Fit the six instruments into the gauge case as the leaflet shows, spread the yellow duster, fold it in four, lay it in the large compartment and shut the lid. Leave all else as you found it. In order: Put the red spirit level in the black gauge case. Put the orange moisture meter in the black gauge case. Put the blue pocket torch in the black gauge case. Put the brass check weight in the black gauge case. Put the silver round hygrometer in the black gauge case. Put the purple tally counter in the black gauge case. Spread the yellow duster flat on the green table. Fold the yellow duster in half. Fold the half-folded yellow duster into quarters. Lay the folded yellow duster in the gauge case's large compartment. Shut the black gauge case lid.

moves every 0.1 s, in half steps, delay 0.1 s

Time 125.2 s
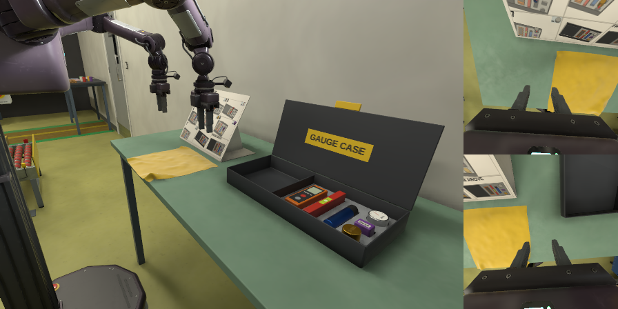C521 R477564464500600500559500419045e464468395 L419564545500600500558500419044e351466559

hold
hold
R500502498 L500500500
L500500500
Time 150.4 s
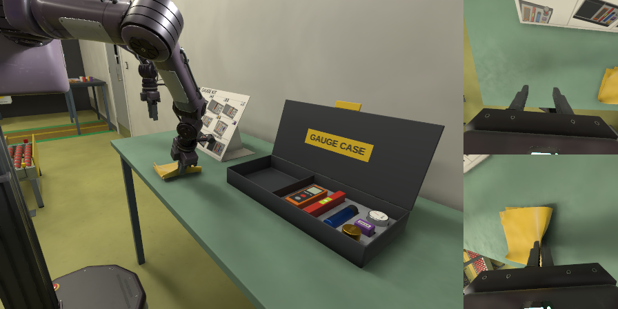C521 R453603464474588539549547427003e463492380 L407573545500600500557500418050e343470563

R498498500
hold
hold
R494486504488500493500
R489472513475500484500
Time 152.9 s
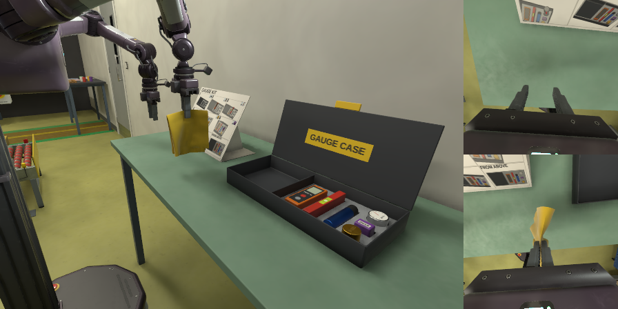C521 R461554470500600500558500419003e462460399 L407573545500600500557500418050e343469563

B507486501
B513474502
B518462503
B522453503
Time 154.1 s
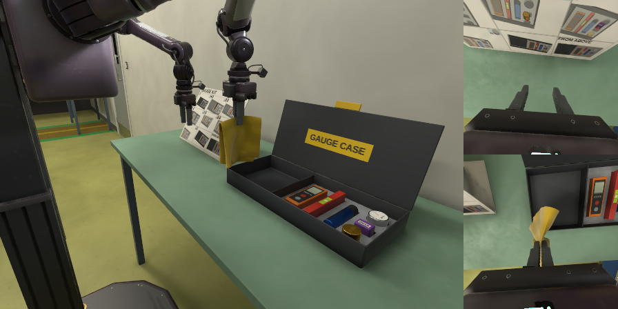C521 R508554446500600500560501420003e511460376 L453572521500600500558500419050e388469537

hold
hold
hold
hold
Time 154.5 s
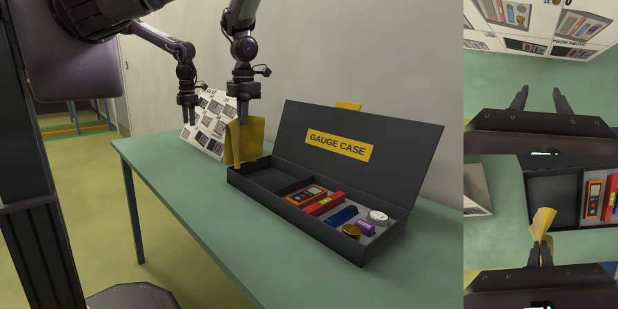C521 R507553447500600500560500420003e512460376 L453573521501600500559499419050e389469537

hold
hold
hold
hold
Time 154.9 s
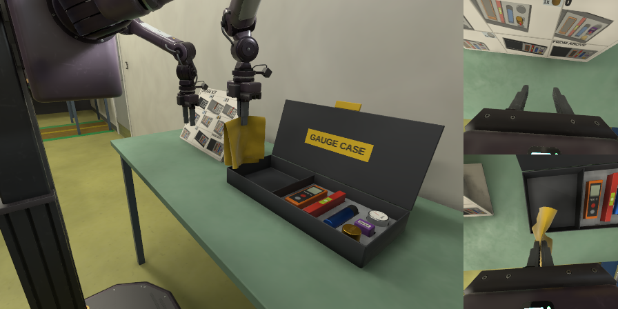C521 R509554446500600500560500420003e512460376 L454573521500600500558500419050e389469537

hold
hold
hold
hold
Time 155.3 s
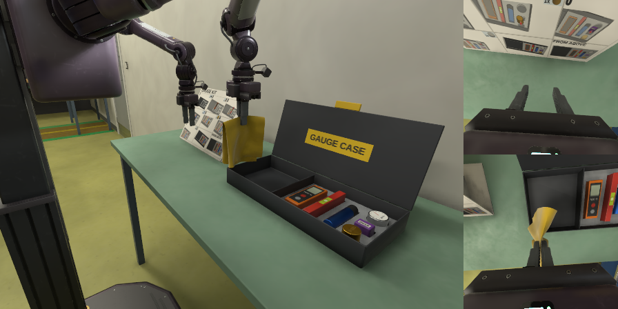C521 R508554447500600500560500420003e512460376 L453573521500600500559500419050e389469537

hold
hold
hold
hold
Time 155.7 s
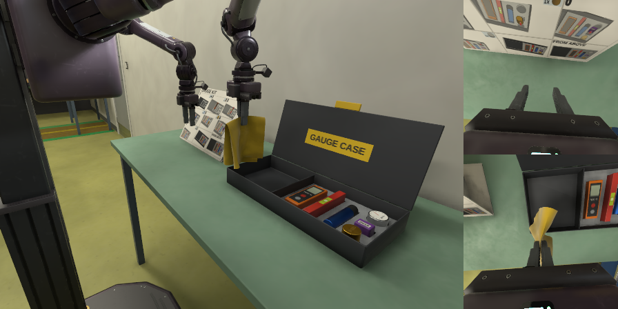C521 R508554447500600500560500420003e512460376 L454573521500600500559500419050e389469537

hold
hold
hold
hold
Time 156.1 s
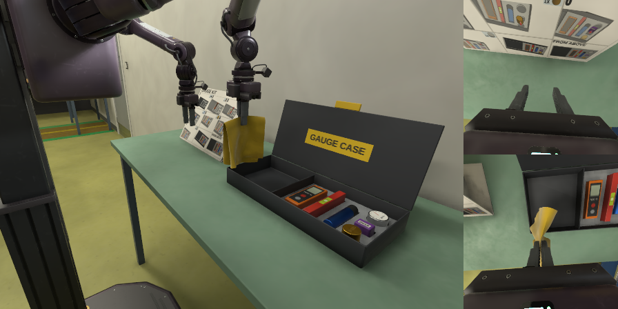C521 R508554447500600500560500420003e512460376 L454573521500600500559500419050e389469537

hold
hold
hold
hold
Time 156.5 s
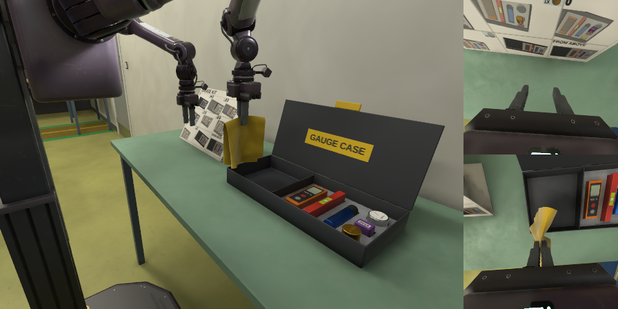C521 R508554447500600500560500420003e512460376 L454573521500600500559500419050e389469537

hold
hold
hold
hold
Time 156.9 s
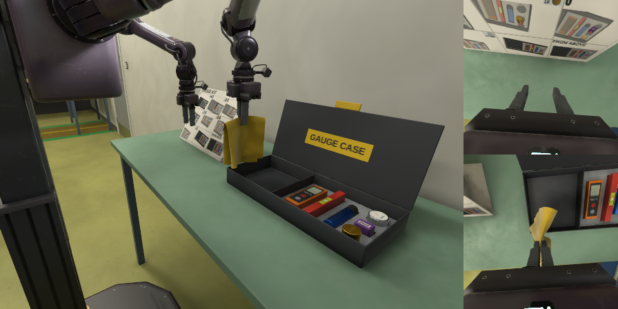C521 R508554447500600500560500420003e512460376 L454573521500600500559500419050e389469537

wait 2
R513508513
R530518528
R541524539
R545528543
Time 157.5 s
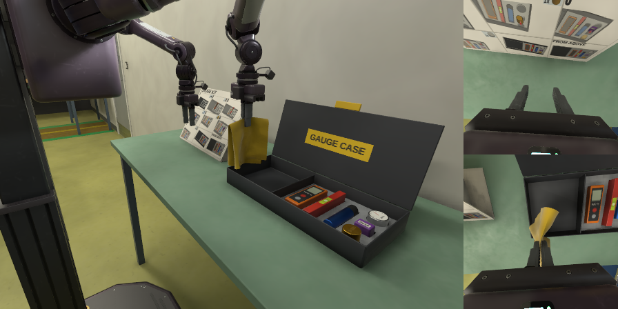C521 R514557452500600500560500420003e512462382 L454573521500600500559500419050e389469537

R543534541
R538540536
R527550520500502498500
R516558505502502500500
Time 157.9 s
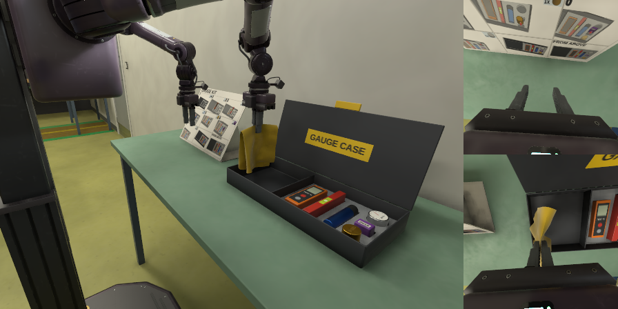C521 R523567460500600499560500420003e512468392 L454573521500600500559500419050e389469537

R511560491506500502500
R515558479510500505500
R522550467519500513500e513528451
R527542456525500518500e513530429
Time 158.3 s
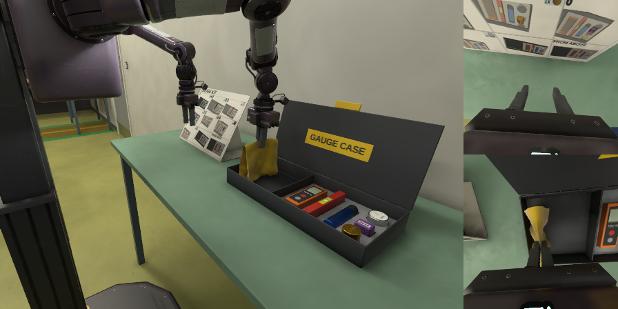C521 R527580457494600507559509420003e514475387 L453573521500600500559500419050e389469537

R531536452527500520500e511532425
R531534454527500518500e506534433
R528536460523500515500
R524536464517500511500
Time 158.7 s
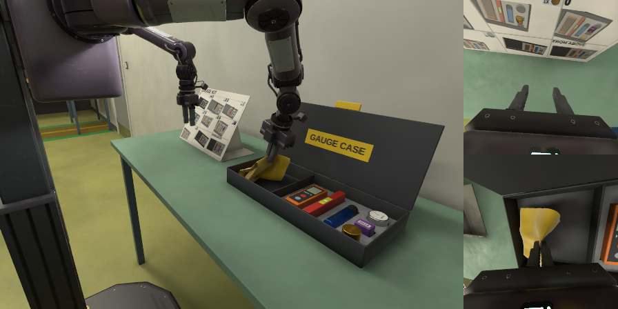C521 R533588447481595526557532424003e515482372 L454573521500600500559500419050e389469537

R518534475510500507500
R513534479
R511532481
R511532481
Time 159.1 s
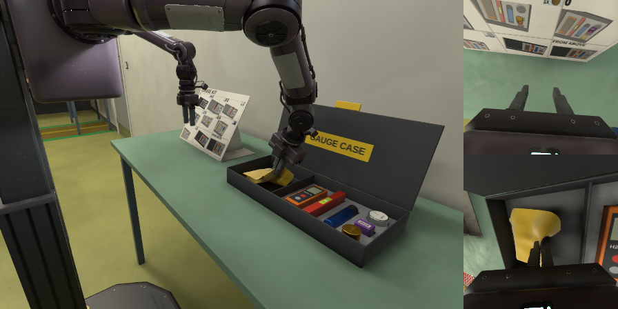C521 R537596442478593530555537426003e515487370 L454573521500600500559500419050e389469537

R511532481
R507528484500500500527
R505514488
R503504492
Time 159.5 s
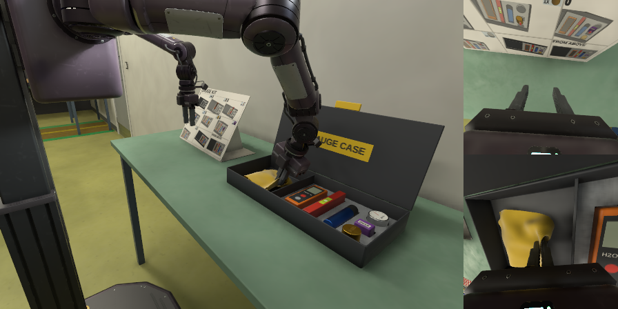C521 R540602439477593530555538426003e515490371 L454573521500600500559500419050e389469537

R503498492
R503496492
R507484488
R511472483
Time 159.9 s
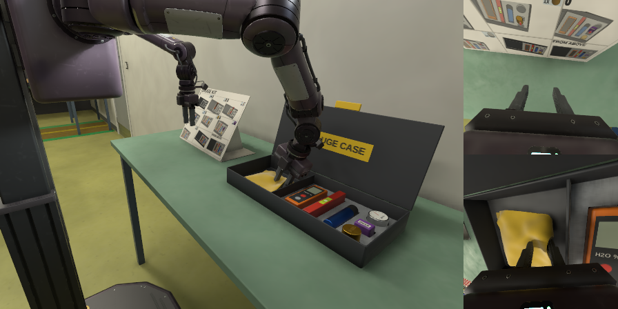C521 R541601437478593530555537426030e515489369 L454573521500600500559500419050e389469537

R511460483
R507452484e499488482
R505452488e499490484
R501460492e500484494
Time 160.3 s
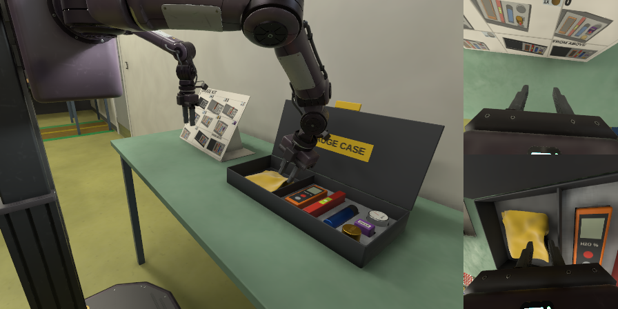C521 R543591433478593530555537426030e515486364 L454573521500600500559500419050e389469537

R500458498
R500448500500504500514
R512430503498520500500
R526416506496536498500
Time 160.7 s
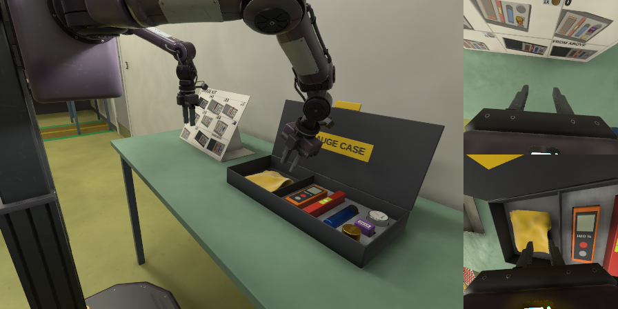C521 R545580434480593531550537422035e514480360 L454573521500600500559500419050e389469537

R541414509496552496500
R549420511494564496500
R553422511494568498500
R555420511496568498500
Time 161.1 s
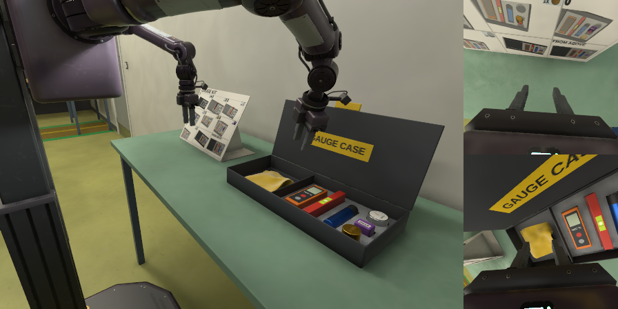C521 R556562436497594533512533406044e513476356 L454572521500600500559500419050e389469537

R557420510496568496500
R557422512498568496500e504474530
R559426514504568496500e502474528
R561428512508568495500
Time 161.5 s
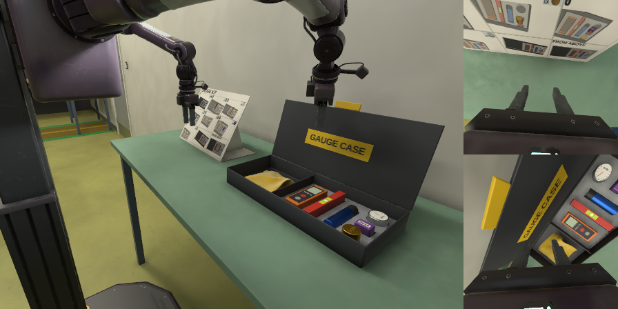C521 R569545438515594529464533413044e513470359 L454573521500600500559500419050e389469537

R561430512510566495500
R559436512510560493500
R551458509510548495500
R541480507510534495500
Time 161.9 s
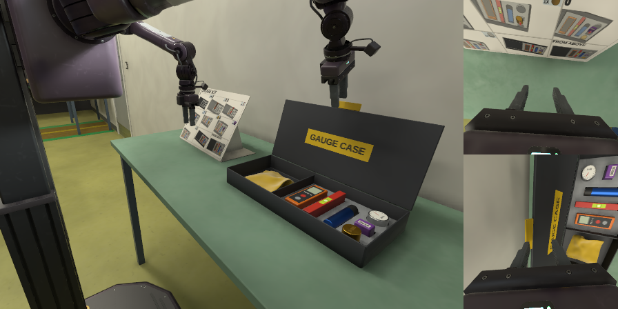C521 R582533441531592526432540439044e513468366 L454573521500600500559500419050e389469537

R522494505506520498500
hold
hold
hold
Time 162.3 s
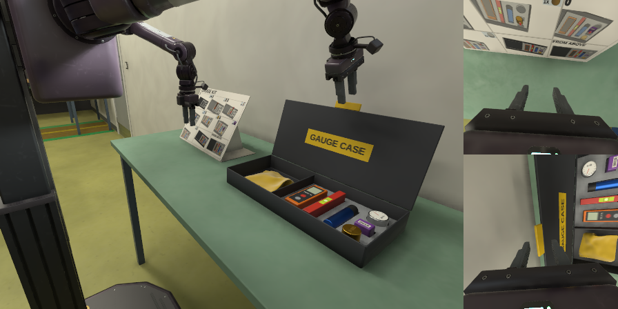C521 R586532442534591525427542447044e514468367 L454573521500600500559500419050e389469537

hold
hold
R496498498
hold
R496498498
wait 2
R482514497496500502480
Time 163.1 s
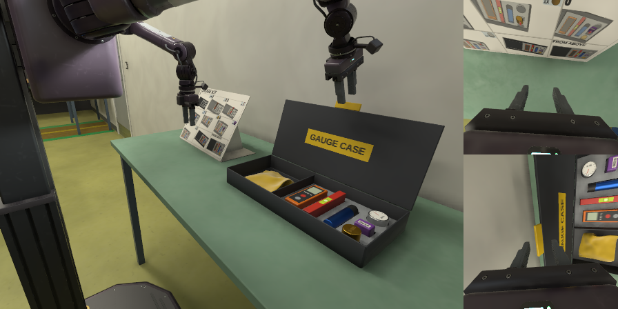C521 R585532442534591525427542446044e513468367 L454573521500600500559500419050e389469537

R464530496494500506500
R448550495493500510500
R437564494491500513500
R431578492489500515500e505518514
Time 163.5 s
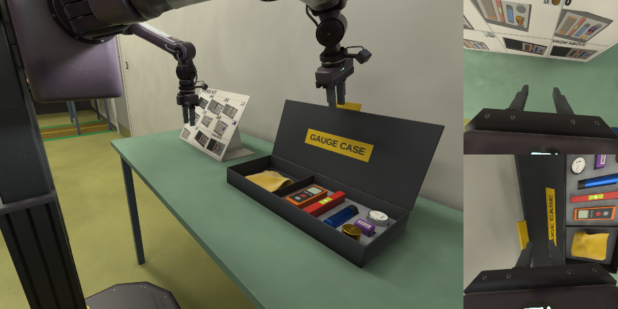C521 R576543441527594520424534444024e514471366 L454573521500600500559500419050e389469537

R431586492487500517500
R432588494487500517500
R432588494487500517500
R433588494487500517500
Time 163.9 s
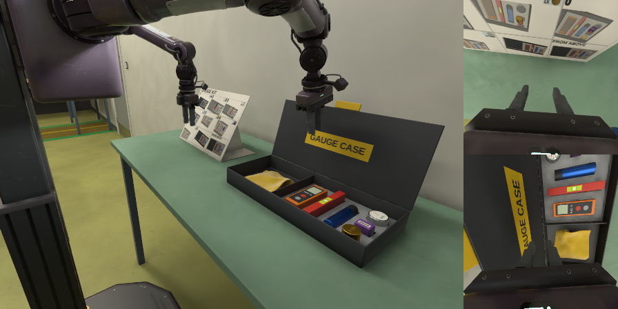C521 R561562440515598511421519442024e515477369 L454573521500600500559500419050e389469537

R433586494489500517500
R437578492489500515500
R443568494491498513500
R458552495493500510500
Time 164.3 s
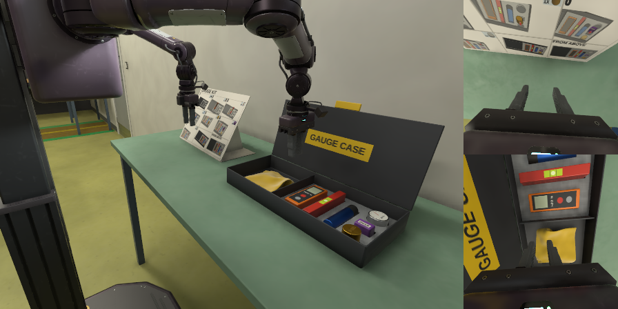C521 R548580438504600502420505440024e515484374 L454573521500600500559500419050e389469537

R470540496495500508500
R484538497e497512522
R494544498e497520520
R500548498e497526522
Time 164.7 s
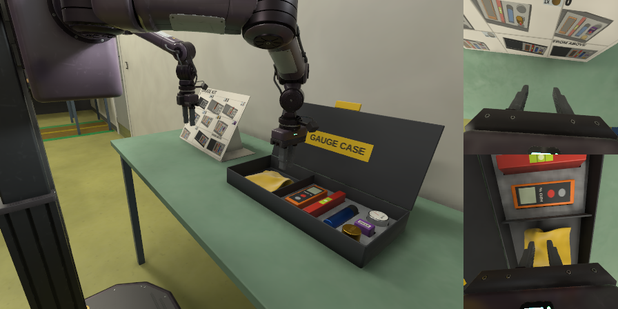C521 R544589438500600500420500440024e515488377 L454573521500600500559500419050e389469537

R498554498
R498546500
R498538498
R498530498
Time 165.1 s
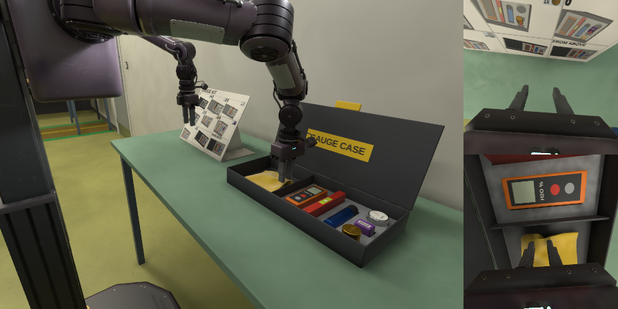C521 R544600438500600500420500440024e514494380 L454573521500600500559500419050e389469537

R498522498
R498492498
R498458498
R498436498
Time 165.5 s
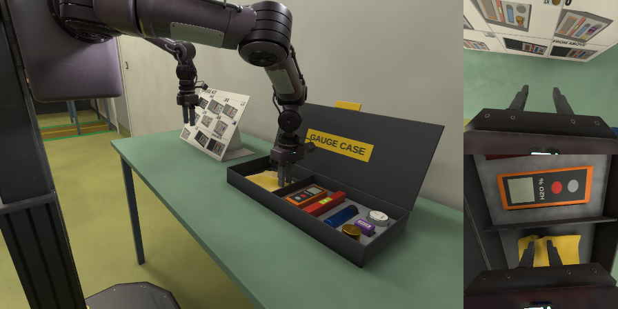C521 R544599438500600500420500440024e514493380 L454573521500600500559500419050e389469537

R496430498
R498436498
R498448500
R500450500
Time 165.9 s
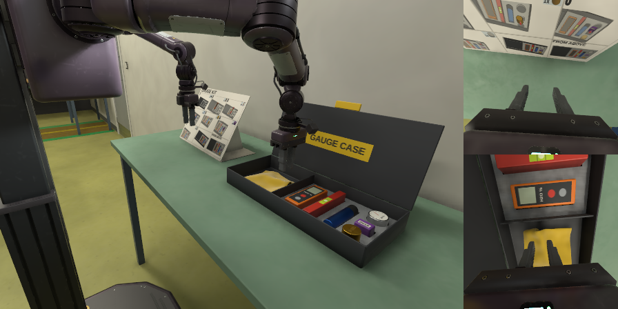C521 R544586438500600500420501440024e515487376 L454573521500600500559500419050e389469537

R502444500500500500520e502470502
R516426501504500496500
R534410500507500490500e499452484
R550404503511500485500e497448486
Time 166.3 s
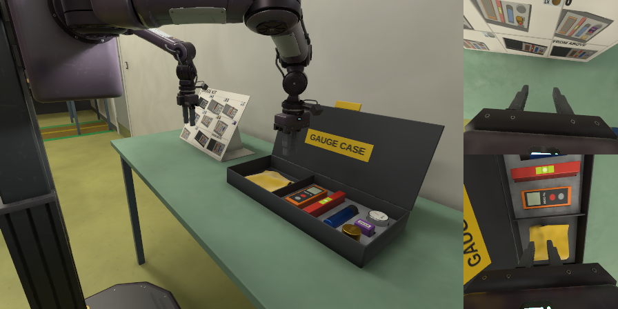C521 R548570439504600503420505440038e515478372 L454573521500600500559500419050e389469537

R562404504513500483500e495454488
R568404506513500483500
R568402506513500481500
R568402506513500481500
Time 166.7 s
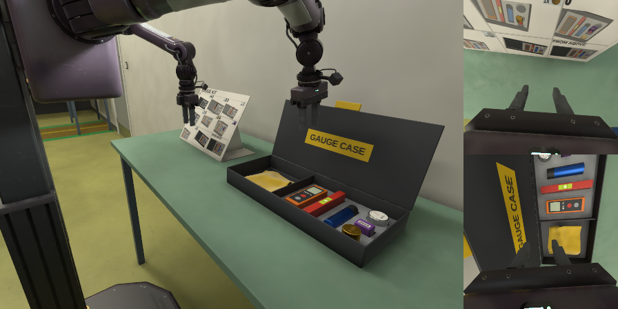C521 R563549440517598513422521442044e514470368 L454573521500600500559500419050e389469537

R568404504515500481500
R570420504515500481500
R570442506513500483500
R560474504509500487500
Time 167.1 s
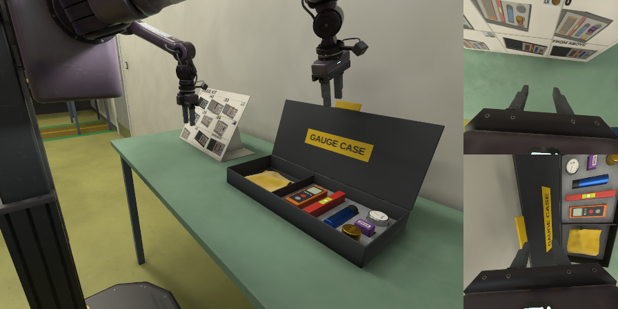C521 R579532441530593523426537445044e513466366 L454572521500600500559500419050e389469537

R544498503505500490500
R522506501
hold
hold
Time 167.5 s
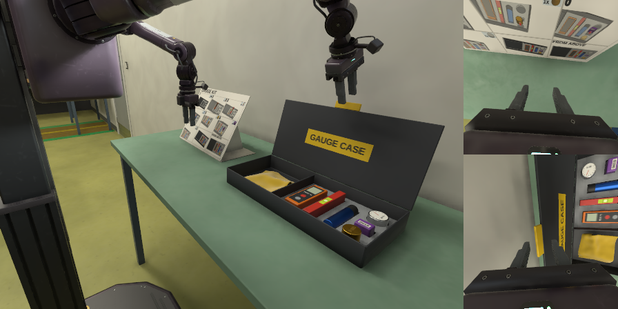C521 R586532441534591525427542446044e513466368 L454573521500600500559500419050e389469537

hold
hold
hold
R509518509
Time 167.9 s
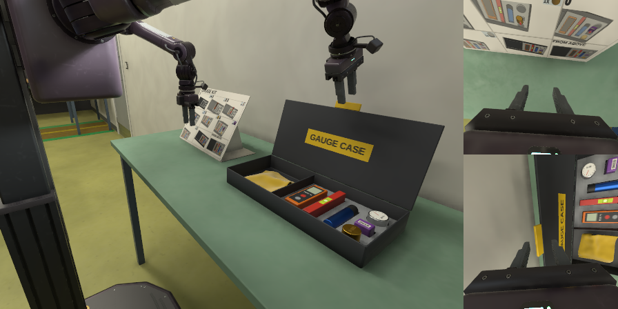C521 R586532441534591525427542446044e513466367 L454573521500600500559500419050e389469537

R515536515e504512536
R500542504e503514512
R479532485502500498500e500514474
R454512463e494508440
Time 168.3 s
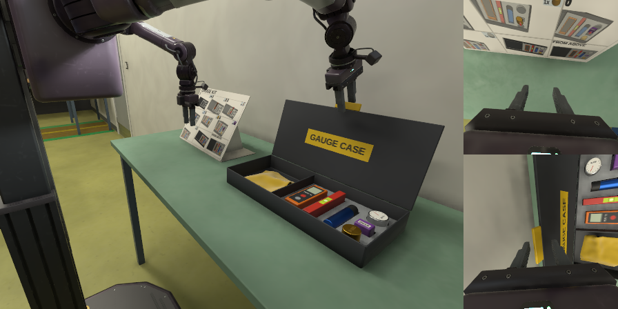C521 R586540443534590525428543446045e514469367 L454573521500600500559500419050e389469537

R430494446502500498500e487500421
R416500435e480508411
R413506431500500500500e474516411
R416514433500500500500e468522414
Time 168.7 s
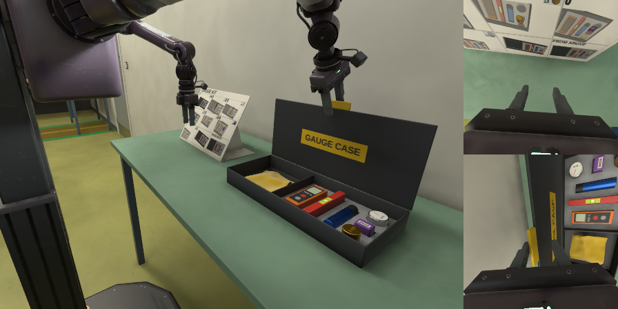C521 R570539430537589527429546447045e509471346 L453572521500600500559500419050e389469537

R416520437500500500500e465522422
R416526439500500498500
R418532441502500498500
R429534448502500498500
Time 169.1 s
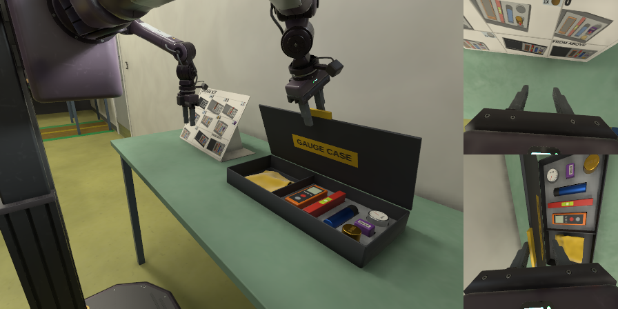C521 R553545417538588528429548448044e499477328 L454573521500600500559500419050e389469537

R441536456502500498500
R447542461502500498500
R450548465502500498500
R450560465502500496500
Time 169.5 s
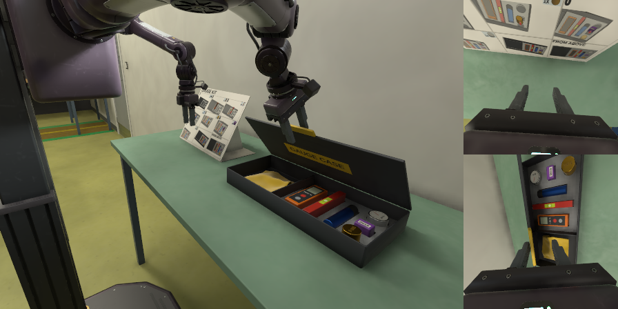C521 R541554409540587530430550448044e489483318 L454573521500600500559500419050e389469537

R448572463504500496500
R452576465504500496500
R460572470504500496500
R471566478
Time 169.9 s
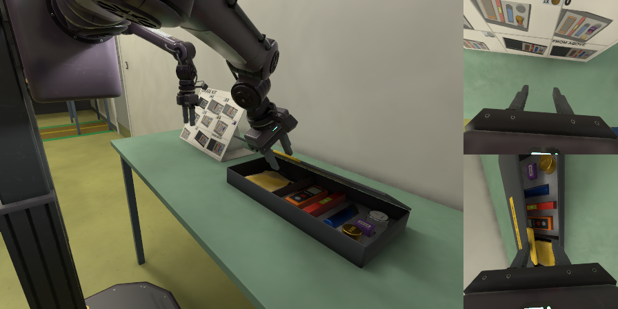C521 R531571401543585532432553450044e479486311 L454572521500600500559500419050e389469537

R479556485502500498500
R483548491502500496500
R487542491
R490536493502498498500
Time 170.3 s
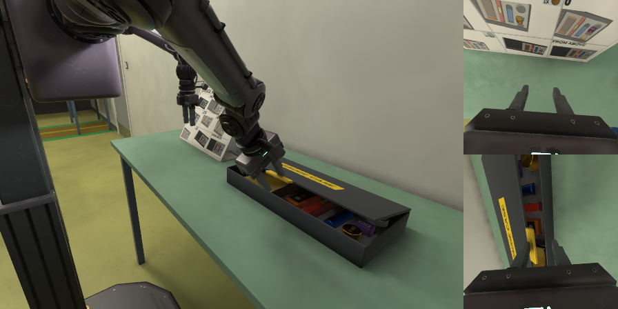C521 R528582399545583532433555450044e480485311 L454573521500600500559500419050e389469537

R492530497e523496513
R492528497502500498500
R492528499
R496526498
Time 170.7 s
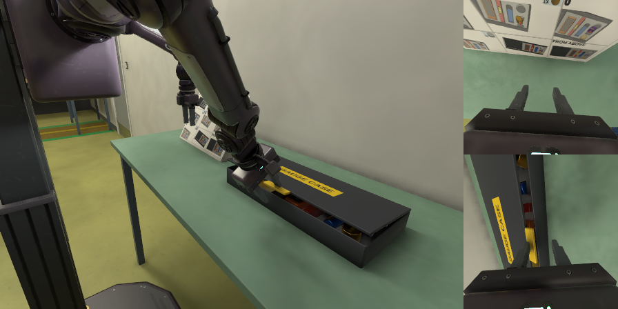C521 R527589398545582534434557451044e483485313 L454573521500600500559500419050e389469537

R496524498
R496522498502500498500
R496520498
R496514498
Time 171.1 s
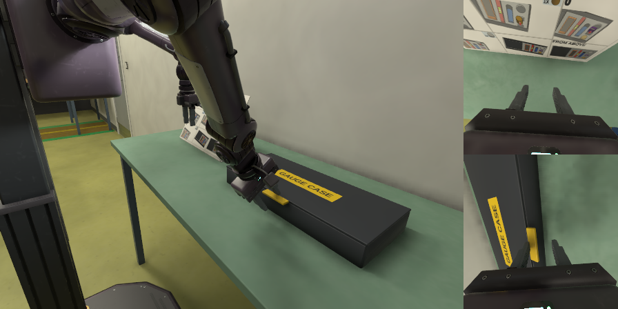C521 R526594398546582534434557451044e487486316 L454573521500600500559500419050e389469537

hold
hold
hold
R485486491
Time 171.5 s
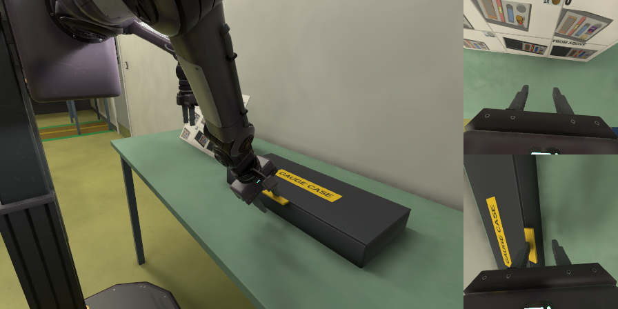C521 R526594398547581535435558452045e487486316 L454573521500600500559500419050e389469537

R475466484498500504500
R475444486491500513500
R479436489483500523500
R490440495478498529500
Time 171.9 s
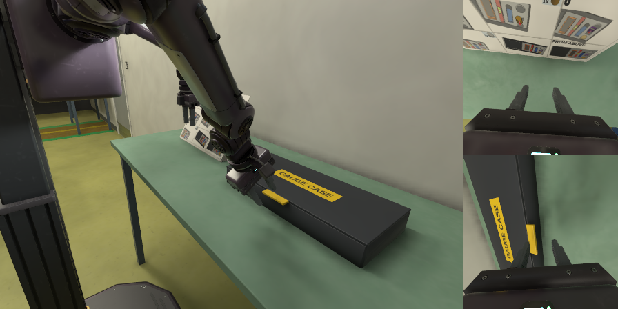C521 R522584395539587530430549448044e479484310 L454572520500600500559500419050e389469537

R502448500474500532500
R508448503472500534500
R508442503470500538500
R504442502472502536500
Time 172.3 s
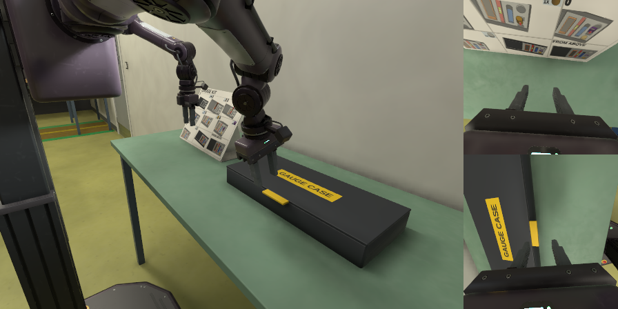C521 R523573395515598512422519441044e491484319 L454573521500600500559500419050e390469537

R500454502478502527500
R498470502485502517500
R498484500493500508500
R498494500
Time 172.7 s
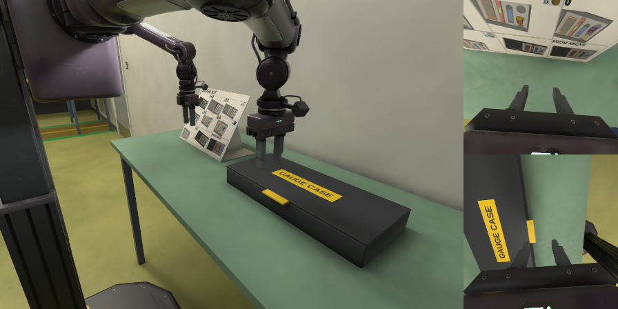C521 R523566395500600500420501440044e499482328 L454573521500600500559500419050e389469537

hold
hold
hold
hold
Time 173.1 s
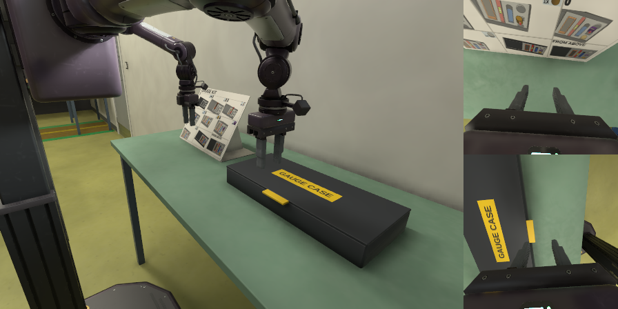C521 R523566395500600500420500440044e499482328 L454573521500600500559500419050e389469537

R498498500
hold
R498498500
hold
